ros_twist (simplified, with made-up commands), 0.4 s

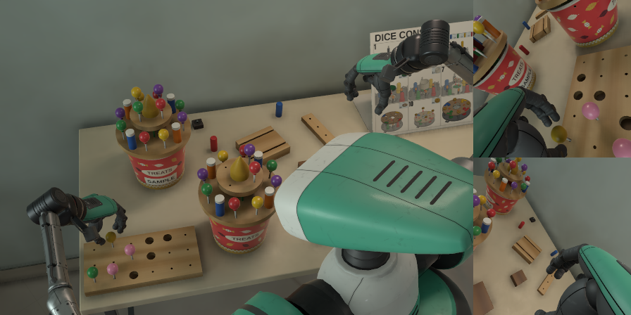R 339 -301 357, -1 -1 -100, 100 1 -1, 53, tips 15 13 124, 24 80 125, 7 81 125, -10 40 66, -21 39 59. L 611 222 77, 0 0 -100, -16 99 0, 33, tips 15 -23 124, 24 -70 125, 7 -71 125, -10 -41 66, -21 -39 60. Base. Camera -137 486 1126, 51 -45 -73, -66 -75 0

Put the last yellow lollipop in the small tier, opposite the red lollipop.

right_twist: {linear: {x: 0.000, y: 0.000, z: 0.000}, angular: {x: 0.00, y: 0.00, z: 0.00}}
right_gripper: {position: 0.053}
right_thumb: {thumb_x: 0.000, thumb_y: 0.000, thumb_z: 0.000}
right_index: {index_x: 0.000, index_y: 0.000, index_z: 0.000}
right_middle: {middle_x: 0.000, middle_y: 0.000, middle_z: 0.000}
right_ring: {ring_x: 0.000, ring_y: 0.000, ring_z: 0.000}
right_little: {little_x: 0.000, little_y: 0.000, little_z: 0.000}
left_twist: {linear: {x: -0.001, y: 0.000, z: -0.013}, angular: {x: 0.00, y: 0.00, z: 0.00}}
left_gripper: {position: 0.033}
left_thumb: {thumb_x: 0.000, thumb_y: 0.000, thumb_z: 0.000}
left_index: {index_x: 0.000, index_y: 0.000, index_z: 0.000}
left_middle: {middle_x: 0.000, middle_y: 0.000, middle_z: 0.000}
left_ring: {ring_x: 0.000, ring_y: 0.000, ring_z: 0.000}
left_little: {little_x: 0.000, little_y: 0.000, little_z: 0.000}
cmd_vel: {linear: {x: 0.000, y: 0.000}, angular: {z: 0.000}}
